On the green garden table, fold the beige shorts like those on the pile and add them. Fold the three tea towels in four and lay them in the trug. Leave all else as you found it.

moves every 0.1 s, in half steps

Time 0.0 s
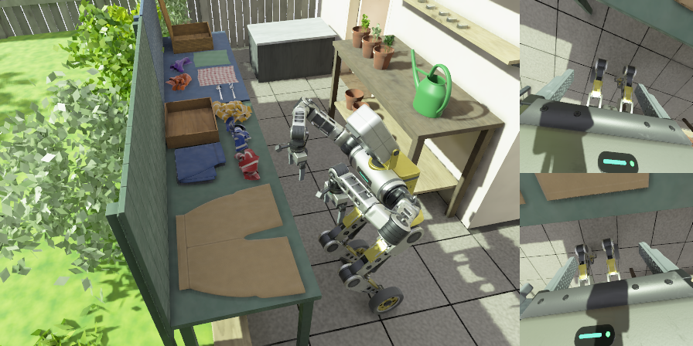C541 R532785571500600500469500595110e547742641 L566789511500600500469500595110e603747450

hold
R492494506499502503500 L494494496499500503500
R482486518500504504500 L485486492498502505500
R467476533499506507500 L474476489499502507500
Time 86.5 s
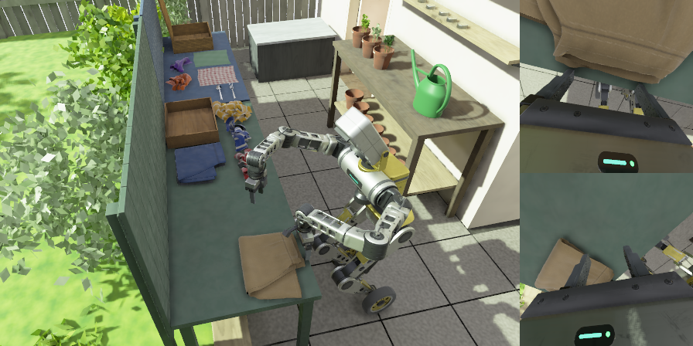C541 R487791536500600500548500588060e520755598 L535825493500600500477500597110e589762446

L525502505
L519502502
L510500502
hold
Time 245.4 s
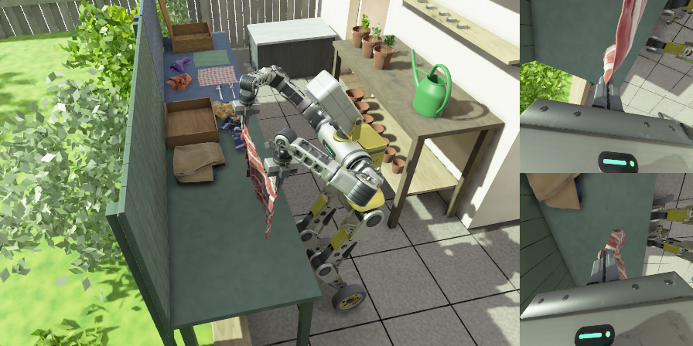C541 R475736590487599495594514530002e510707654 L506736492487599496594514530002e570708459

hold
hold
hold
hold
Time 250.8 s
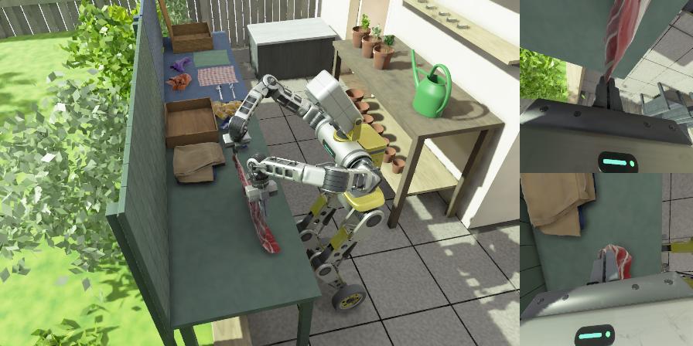C541 R462767588489593536595500530002e502707632 L494767486511593464595500531002e552708472

R470526491 L470526491
R470528491 L471526492
R470528491 L470526491
R470528491 L470526491
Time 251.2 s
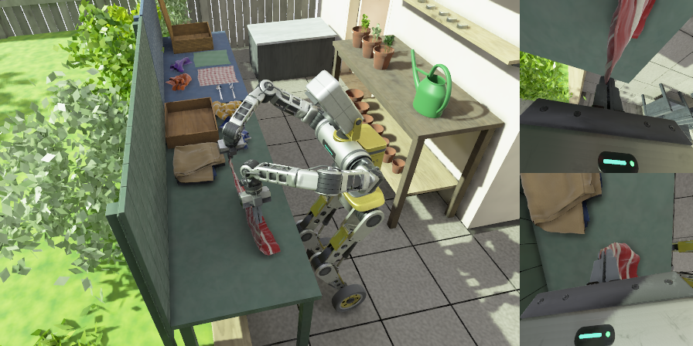C541 R456773586489593536595500530002e499712628 L488773484511593464595500531002e547712474

R472528490 L471528492e480514513
R473528491 L473528491
R471528492 L473528491
R471528492 L472528490
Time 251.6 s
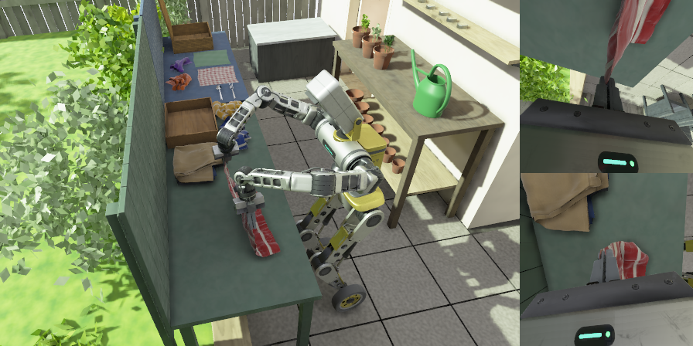C541 R449779584489593536595500530002e496716623 L482779482511593464595500531002e543716476

R472528490498498501500 L470528491
R472528490 L471528492499500503500
R473528491499500503500 L471530492497500504500
R473528491500500504500 L472530490498500505500
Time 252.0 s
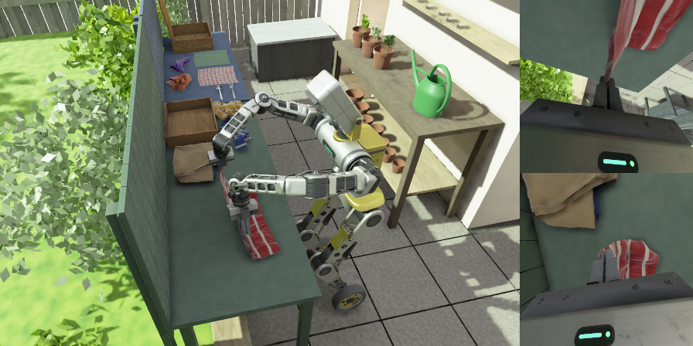C541 R443786582487593535595502530002e494721619 L476786480510593463595502531002e538721479

R472530490498500505500 L472528490
R473530491 L473528491499500503500
R473528491499500503500 L472528494499500503500
R477524494499498503500 L478524493499500503500
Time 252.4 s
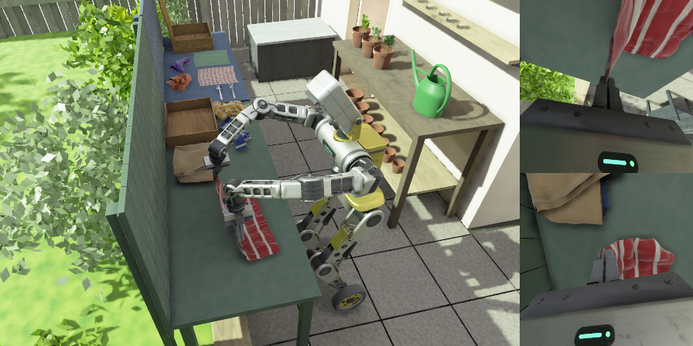C541 R437792580485593534595504530002e492726615 L470792478508593463595504531002e535726482

R484516495499498503500 L484518495499502503500
R492508497 L492508497
hold
hold
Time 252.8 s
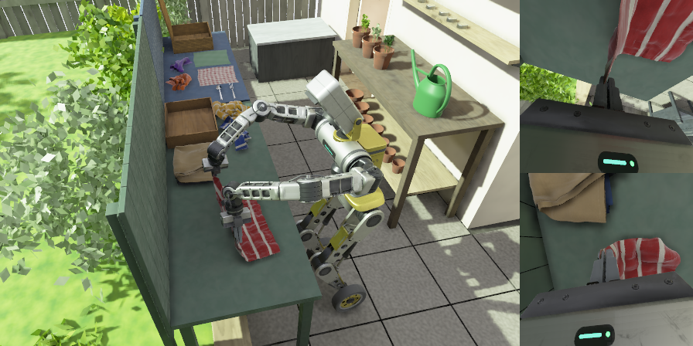C541 R436793579484593534595505531002e492728613 L468793478507593463595505530002e534729482

hold
hold
hold
hold
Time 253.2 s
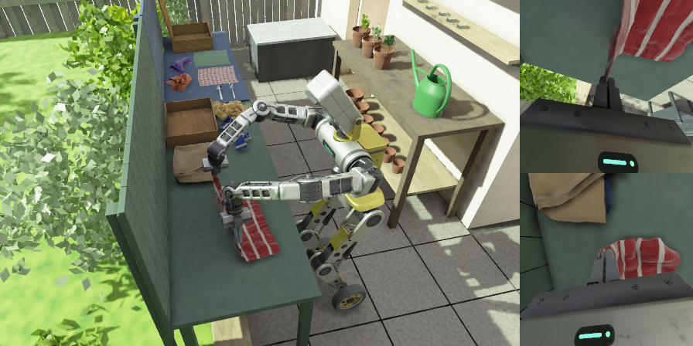C541 R436793579484593534595505531002e492728614 L468793478507593463595505530002e534728482

hold
hold
hold
hold
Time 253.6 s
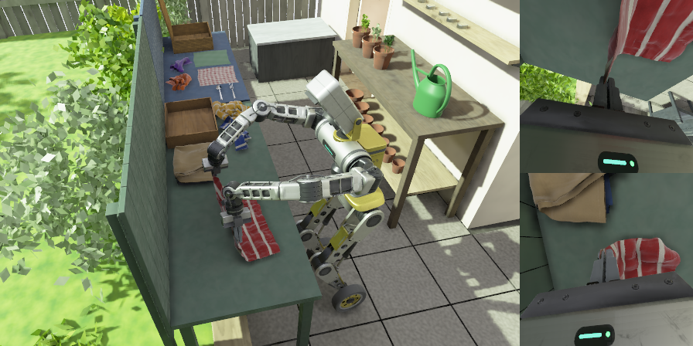C541 R436793579484593534595505531002e492728614 L468793478507593463595505530002e534728482

R505492502 L504494500
R511484503 L510486502
R515476503501500497500 L515474503501500497500
R520470503 L519470506
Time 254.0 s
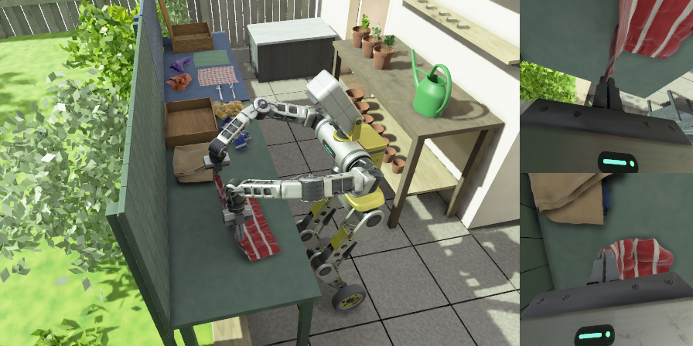C541 R438790580485593534595504530002e493726615 L471789478507593463595504530002e535726481

R521468502501500497500 L521468505501500497500
R521466502501500497500 L523468502501500497500
R522466500503500496500 L522466500501500497500
R522466500503500496500 L522466500501500497500
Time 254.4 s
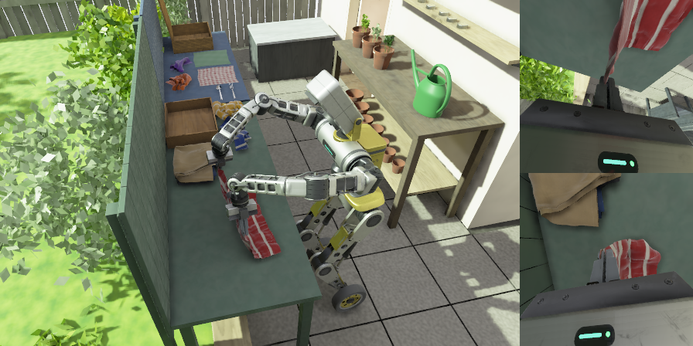C541 R443782580486593535595502530002e494721618 L475782479509593463595503530002e538722478

R521466498 L521466498503500496500
R521466496501500497500e511476499 L521468496502500495500
R521468493 L520468494
R520468490501500497500 L520468492e517476494
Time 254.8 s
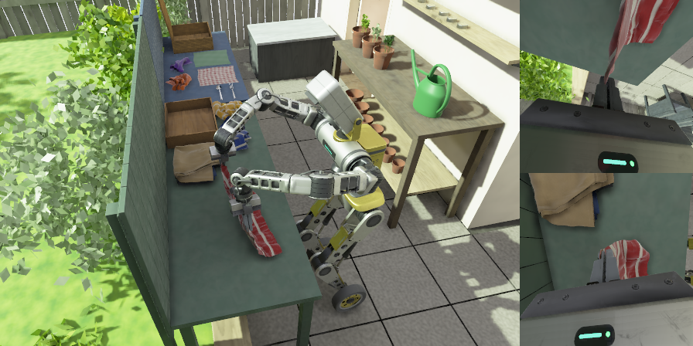C541 R448775579488593536595501530002e496716618 L480775478511593464595501530002e542718476

R520470485501500497500 L520468485
R519472479 L519472479501500497500
R517476476 L518478475
R517480471 L517480471
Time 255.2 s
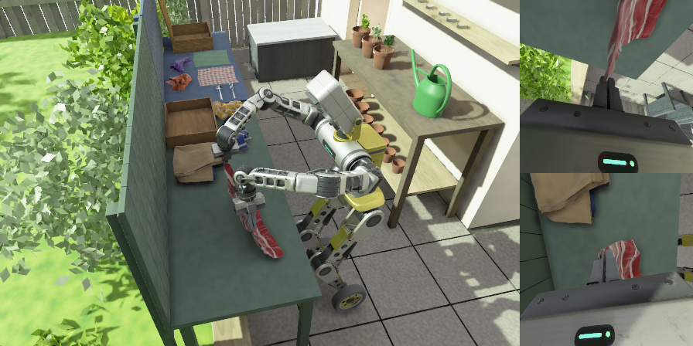C541 R451769575489593536595500530002e498714615 L484770473512593465595500531002e546714473

R515488468 L515488468
R513496464 L513496464
R509502461 L509500461
R507504461 L507502461
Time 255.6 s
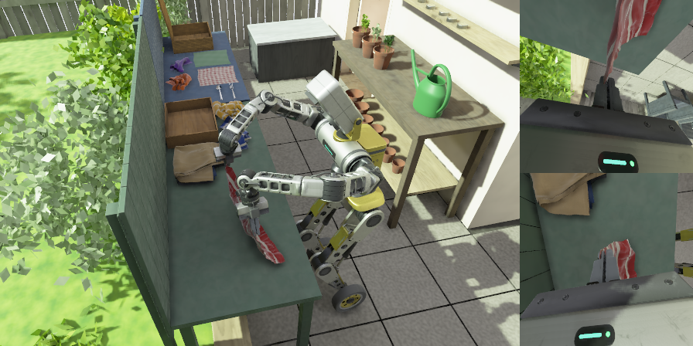C541 R454768567489593536595500530002e498714609 L486768465512593465595500530002e550714469

R503506462 L505506461
R501510463 L501510463e509502491
R501510470 L501510470
R501510479 L499508480
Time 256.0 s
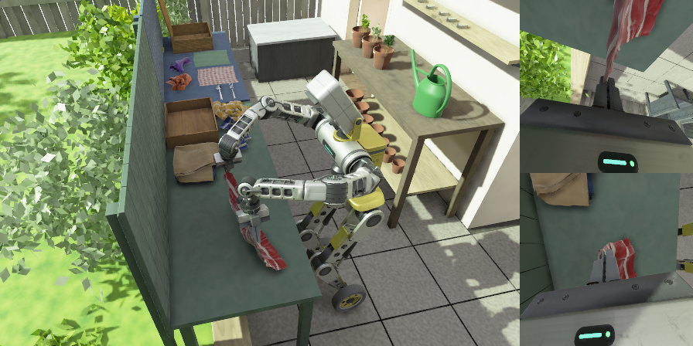C541 R454770560489593536595500530002e499716602 L487770458512593465595500531002e552715467

R500506491 L500506491
L500502496
hold
hold
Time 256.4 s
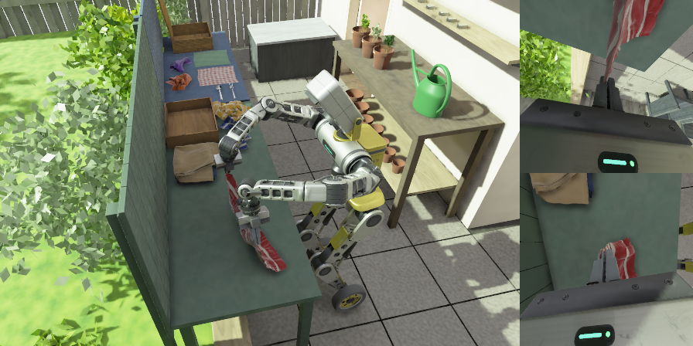C541 R454771559489593536595500530002e499717600 L487771458512593464595500531002e552716467

hold
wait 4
R494506496 L495506498499500503500
R487512493499500503500 L487512493
R482520487 L482520487499500503500
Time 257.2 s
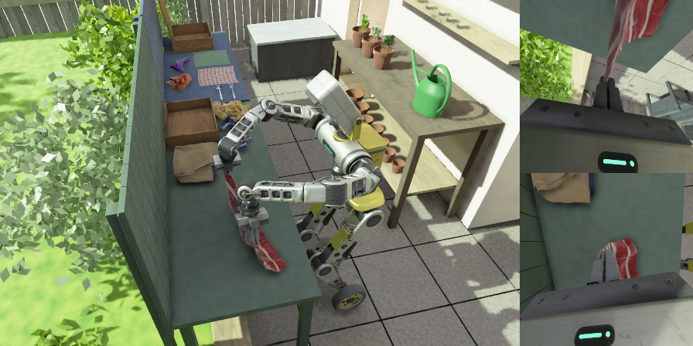C541 R453772558488593536595501530002e499718599 L485773456511593464595501531002e551717467

R478524484498500505500 L477524487498500505500
R476528483498500505500 L475528486498500505500
R475528486498500505500 L475528486498500505500
R475530486498498505500 L475528486498502505500
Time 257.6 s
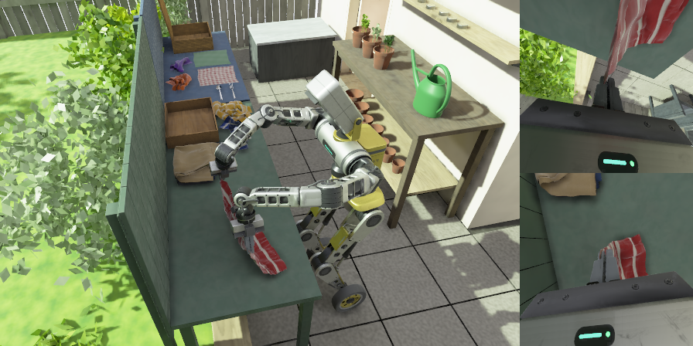C541 R447778555484593535595505530002e499723594 L480779453507593463595505531002e548721467

R476530488497498508500 L476528488497502508500
R476528488497500508500 L476530488497500508500
R476530488497500508500 L476530488496500509500e494526496
R476530488497500511500 L477530490497500511500
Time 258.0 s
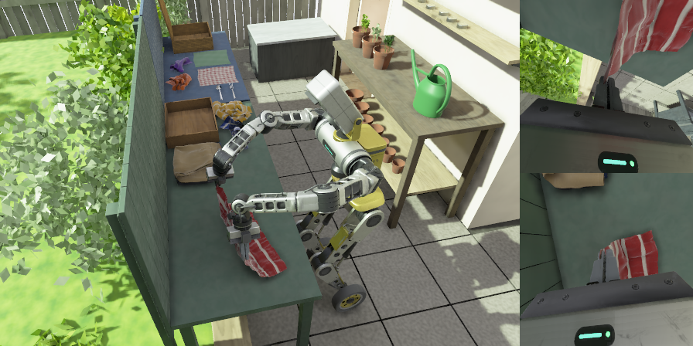C541 R442785552479592533595511530002e498729591 L475785451501592461595512530002e546725467

R478530489497500511500 L477530490498500510500
R478530489496498509500 L478530489498500510500
R477532490496498509500 L478532491497500511500
R480526492497500508500 L482524491497500508500
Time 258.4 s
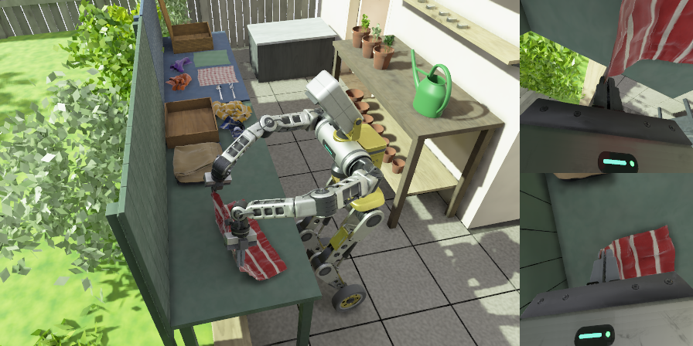C541 R437792550472591530594518530002e498733589 L470792449495591459593519530002e544730467

R488518495499500507500 L488518495498502505500
R495508498 L494508496
hold
hold
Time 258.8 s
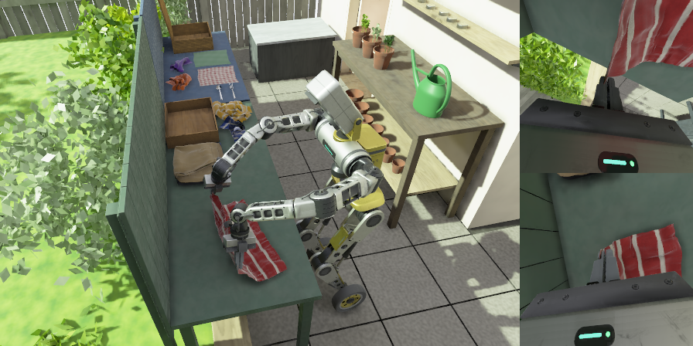C541 R436793550470591530593521530002e498735588 L469793448493591459593521530002e544731467

hold
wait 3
L501500502498500501500
R498500501499498503500 L505500504499498503500
L513500507499496503500
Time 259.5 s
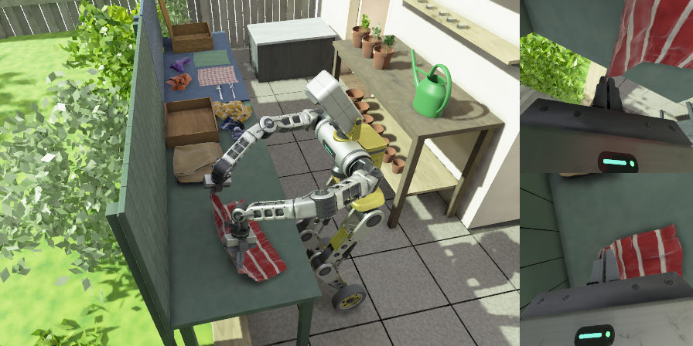C541 R436793550469590529593522530002e498734589 L470793449492591458593522531002e544731467

R500500504498496505500 L520500512498496505500
R501502506496494506500 L526502516496496506500
R502502508496494506500 L530504518496494506500
R506504508496494506500 L530504518497494508500
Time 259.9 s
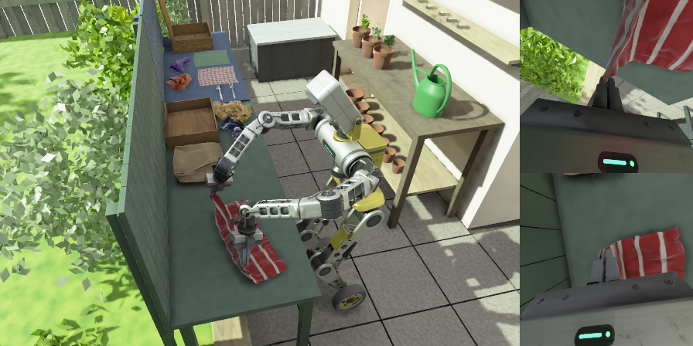C541 R436794551464590526591526533002e496731594 L475794452490589456590527534002e549728463

R508504507497494508500 L529506517497494508500
R509506509497494508500 L529506517498492505500
R509508509497494508500 L529506517498492505500e519504484
R511508508496494506500 L529508517497494508500
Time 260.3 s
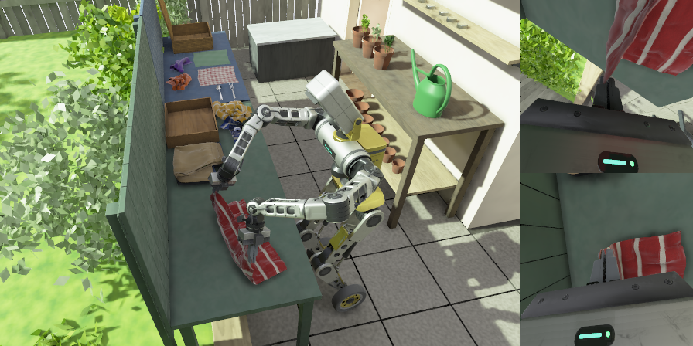C541 R439795553458588523587532537002e495727600 L482795456488588454587532538002e554728459

R514508509496494509500 L528510515496496509500
R515508508496496509500e495492530 L527510513496496509500
R519512511496498509500 L529512512497498511500
R522514511494500510500 L526514511495500512500
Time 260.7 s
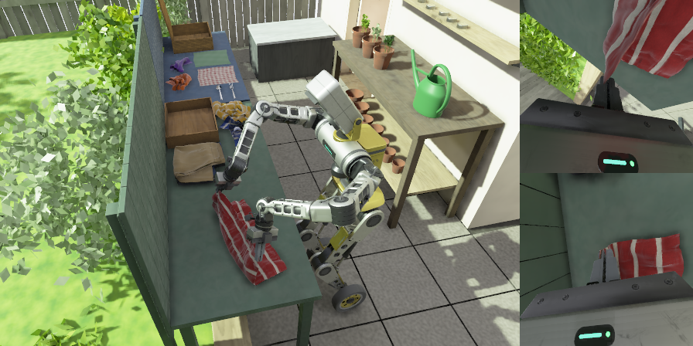C541 R442798555452585519584539538002e494724606 L488798459482585451583540538002e558728456

R526514511495500512500 L524514512495500512500
R526516511497500511500e497500520 L523516510496500509500
R525518510496500509500e493510522 L522518509496500509500e515516486
R523518510496500509500e494508519 L521518510496500509500e514524484
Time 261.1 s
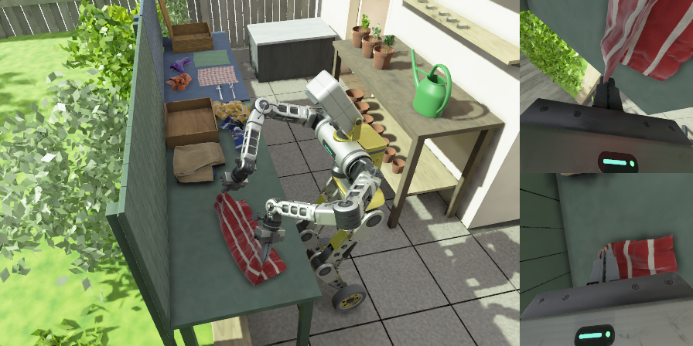C541 R448801557445582516581547536002e494724611 L493801461476582448580547536002e562730453

R523520510497500511500 L521518510496500509500e513522486
R523522510497500511500 L521520510497500511500
R523522510496500509500 L522522509496500509500
R523522510496500506500e494514510 L521524510496500509500
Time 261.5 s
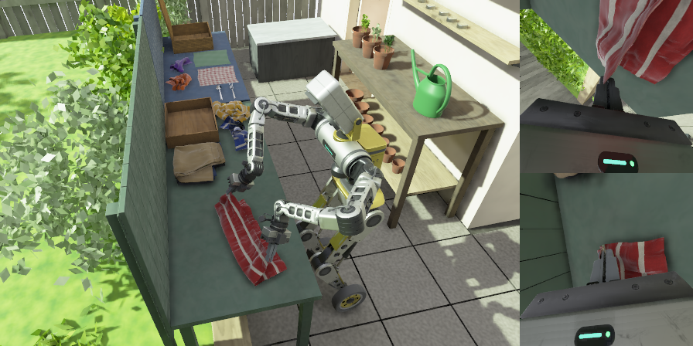C541 R453805559439578513577554535002e493724613 L497805463470578445577554535002e564734451

R521524510496500506500e489528514 L521526510497500508500
R520526508497500508500e491526509 L520526508496500506500e505524493
R520526508497500508500 L520526508496500506500e505532493
R518528509496500506500 L520528508496500506500e505528493
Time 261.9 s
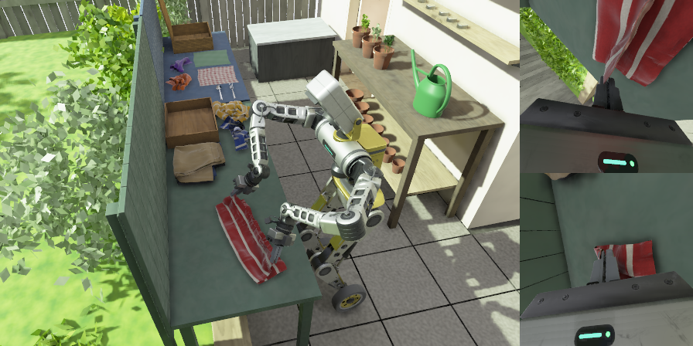C541 R457811561435575511574558533002e492729615 L502811465466575443574558534002e565739449

R518528509496500506500 L517528507496500506500
R517528507496500506500e494528501 L515528508496500506500
R517528507497500508500e491538509 L515530508496500506500
R515528508e494534505 L515528508496500506500e498528496
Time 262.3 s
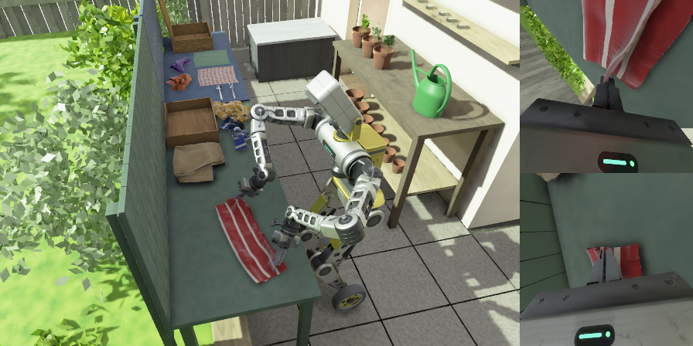C541 R461817563432572510571563532002e490735616 L505818467463572441571563532002e565743449

R510524506498500505500 L512524505498500505500e506530495
R508516503 L508516503500500504500e505524497
R505510502499500503500 L505510502
hold
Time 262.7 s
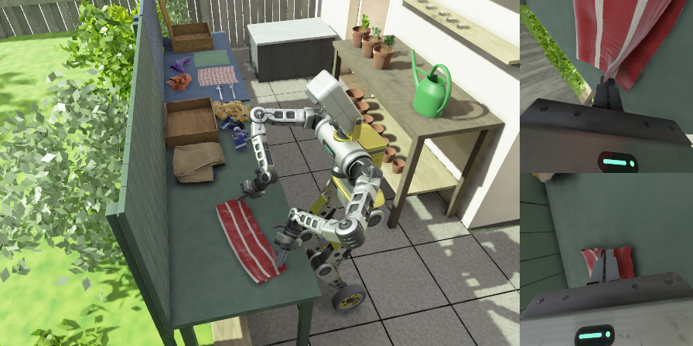C541 R463821564430571509570564532002e490738615 L507821467461571441570564532002e566748448

L500500500
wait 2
R500502500 L500502500
R503504501 L503504501
R506508504 L505508502
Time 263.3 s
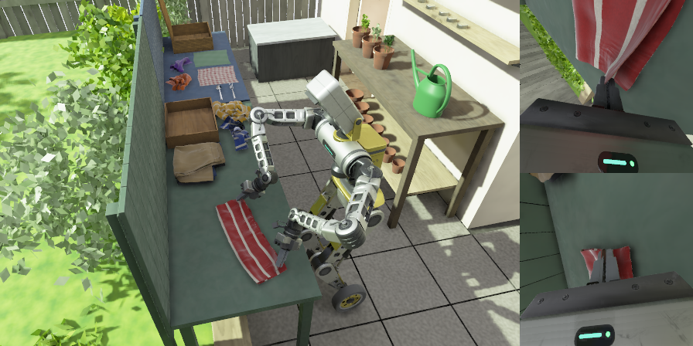C541 R463821564430571509570564531002e490738615 L507821467461571441570564532002e566748448

R506510504 L507510501
R505510504500502500500 L507508501
R504506503500502500513 L504506500500500500513
R500500500 L501502497
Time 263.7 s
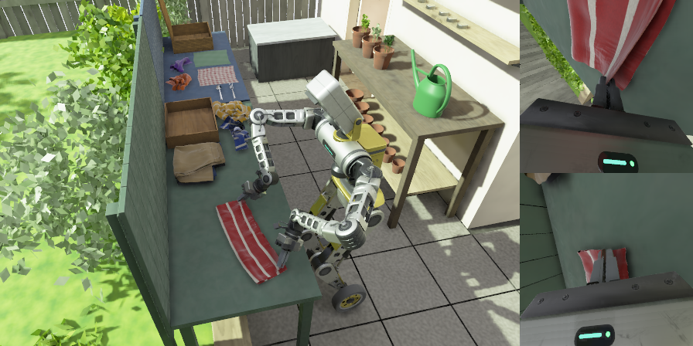C541 R464823565430571510570564531010e490740615 L508823468461571441570564532015e566749448

R496496497500500500516 L496498497500500500511
R494494496 L494494496
R494494496 L494494496
L496496497
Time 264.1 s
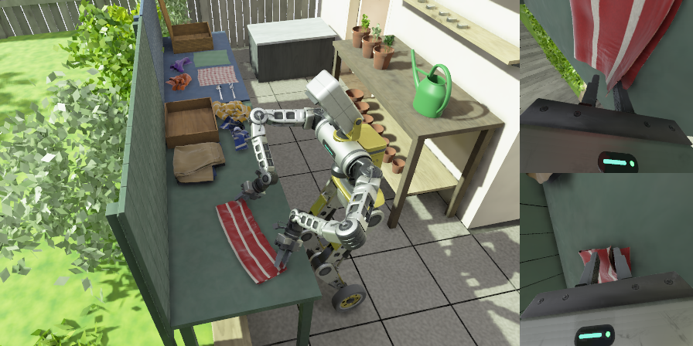C541 R463822564430571510570564531026e490739615 L507822467461571441570564532026e566749448

L500498500
R509498504 L510496506
R521494510501498497500 L521494510
R530490514502496490500 L530490514505502493500
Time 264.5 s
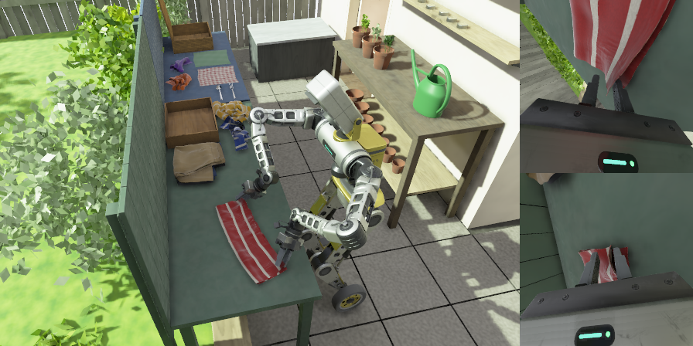C541 R465821565431571510570564532026e490738616 L509821468461571441570564532026e567748448

R536486517502496481500 L535488516512504485500
R538478517502496477500 L538478517516506483500
R537466515502494474500 L538466517518506482500
R529454512501494475500 L529454512519506481500
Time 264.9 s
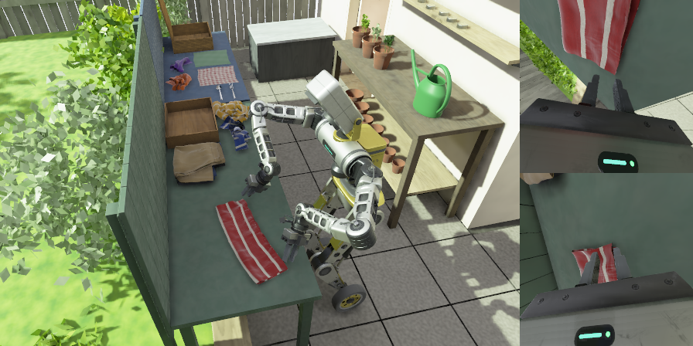C541 R473816568443581509578551535026e490733623 L517816471468581451578552535026e575745445

R518446509498494474500 L518446509520506483500
R509444504498494474500 L509444504521506485500
R503446501498494474500 L503446501520506485500
R500466500 L500466500512502489500
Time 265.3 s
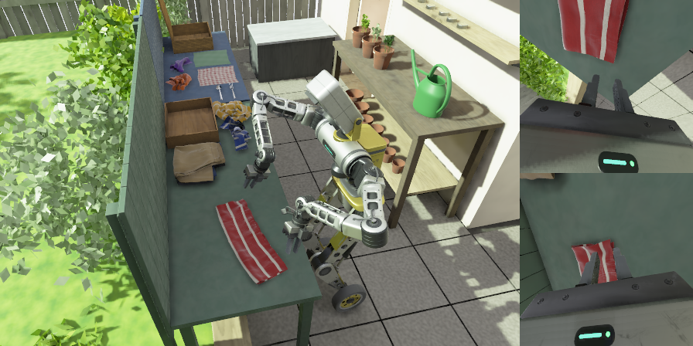C541 R475804569459591505585536538026e493726633 L520804473476591465585537538026e584740443

R500488500499500494500 L498488501504500495500
R500500500
L500502500
R499502503501500502514 L500502500500498500534
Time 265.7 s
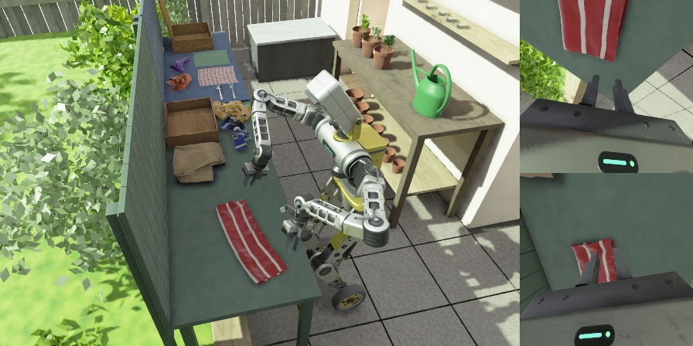C541 R475803569462592504586534538026e493725634 L520803473478592467586534539026e584739443

R497496511502498499500 L492502506503494501500e485488506
R496490522501496497500 L480500513505486502500e469486509
R491480536498494496500e515488546 L467500524510478502500
R492476545498492496500 L461502529514472502500
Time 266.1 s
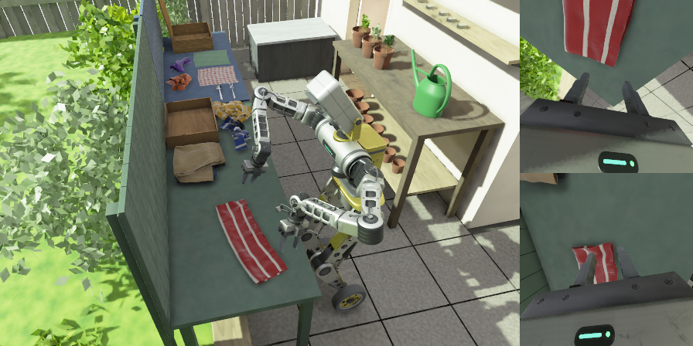C541 R474801574463593504585533541040e495724640 L516803475481593469581533548060e578737445

R493474548500490496500 L457502531516468501500
R495474547500490496500 L458500533516468501500
R495474543499490494500 L458500533514468502500
R496474540499490494500 L458500533515468503500
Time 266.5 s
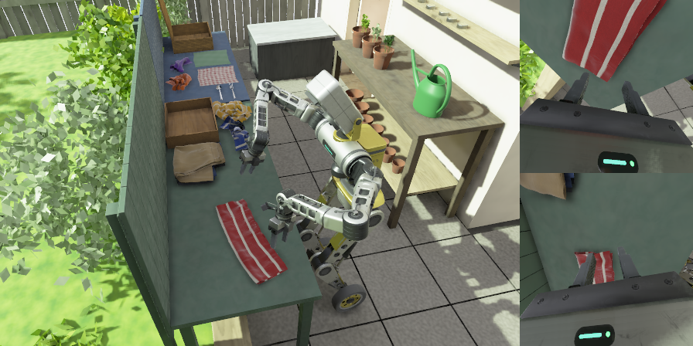C541 R473795584466594500583530547040e500724653 L506803482486596476567527570060e567737449

R498472539500490496500 L459502530517468502500
R500472538500490496500 L459502530517468502500
R500474534497492495500 L462500531514468502500
R500474531497492495500 L462500531514468502500
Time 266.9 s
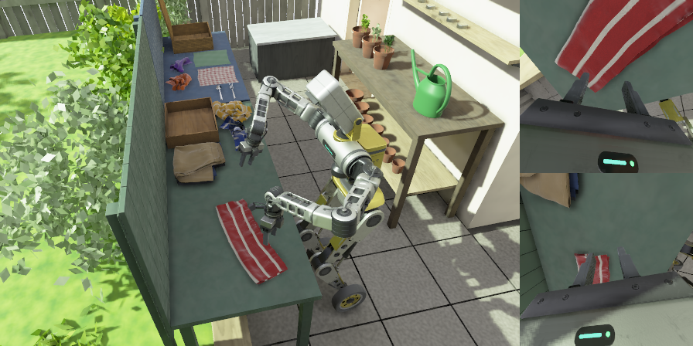C541 R473789592470595496581528552040e506725663 L498804489490598485547518586060e559738453

R503474528500490496500 L461500529514470502500
R506474524500490496500 L463500528517470502500
R506474520500490496500 L465500529517468502500e477504516
R508474516500492496500 L464500530514468502500e474500520
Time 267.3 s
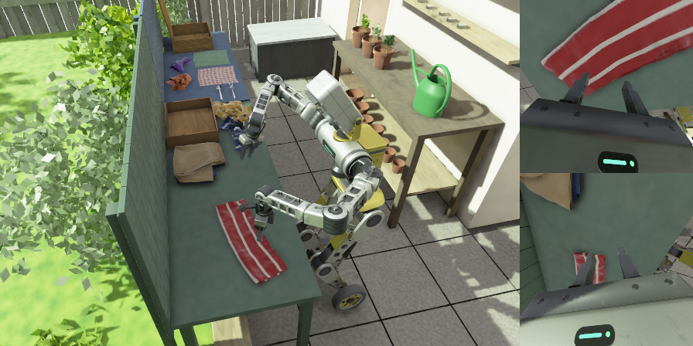C541 R474783597473596494577525558040e510726670 L490803495491599494525508597060e553739457

R509474513500494496500 L463504528509468500500e470502525
R511474512 L463508528506466499500e465506529
R514474513 L463512528504466498500e460506536
R515474512 L462516531503466496500
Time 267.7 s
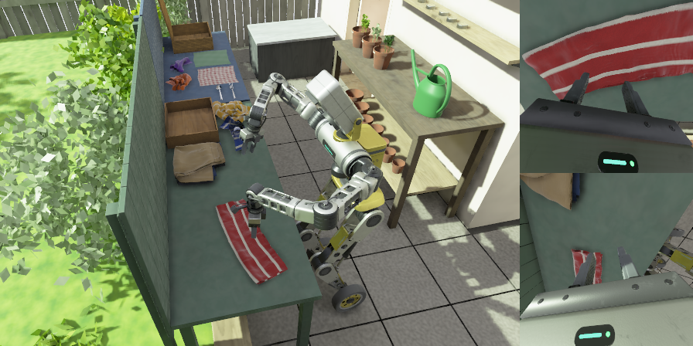C541 R476777600475597493576524560040e513726672 L481805502493600498500502600060e545740464

R517474511e515492512 L464524530503464496500
R517474511 L465530527503464496500
R516474510 L471534522503466496500
R513476507 L478536518503466496500
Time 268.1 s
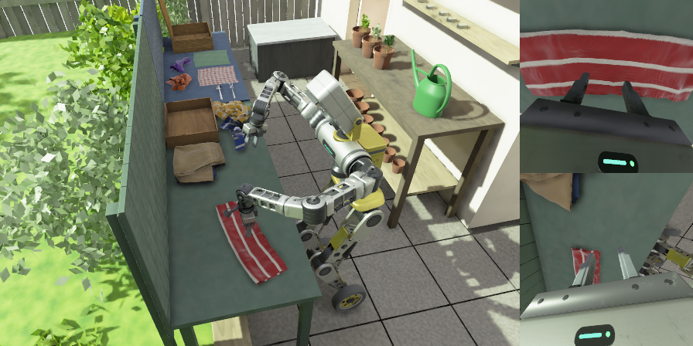C541 R480772603475597493576524560040e516724675 L474811507498600498473501596060e537744472

R508474503 L486542512503472496500
R504476500 L494548505501480497500
R500480500 L498546501502490499500
R498488501 L499534498
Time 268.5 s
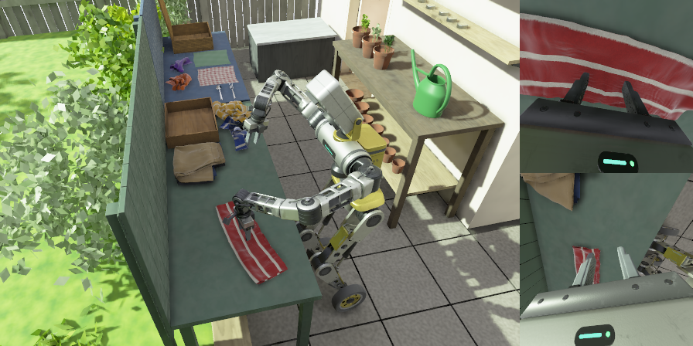C541 R481767603475597493576524560040e517723675 L472821509500600500458500591060e534750476

R500494500 L500518500
L500506500
hold
R500500500
hold
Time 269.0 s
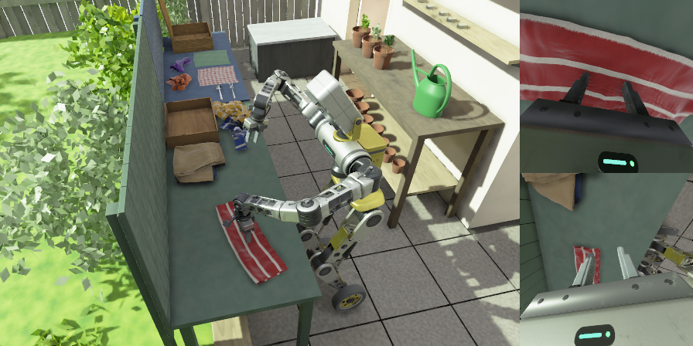C541 R481766603475597493576524560040e517723675 L472823509500600500459500591060e534751476

L503506501
L504512503
L504516503
L503516501
